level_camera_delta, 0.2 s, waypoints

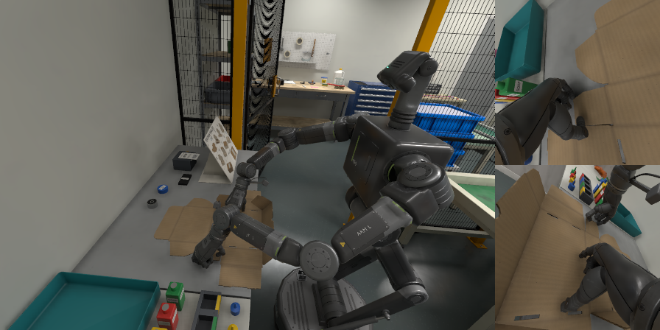R -7 711 757, -1 100 -1, -39 -2 -92, 73, tips 14 -15 121, 15 103 125, 6 44 74, -10 40 66, -22 39 60. L -96 720 539, 23 97 7, 92 -24 31, 24, tips 17 -20 107, 16 -74 107, 6 -43 74, -10 -41 66, -22 -39 59. Base. Camera 1523, 3 49 87, 100 -5 0

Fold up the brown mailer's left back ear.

R503515503502500499485t498507502i501489503m500500500r500500500l500500500 L509501509500500500500t500500500i500500500m500500500r500500500l500500500 B500500500
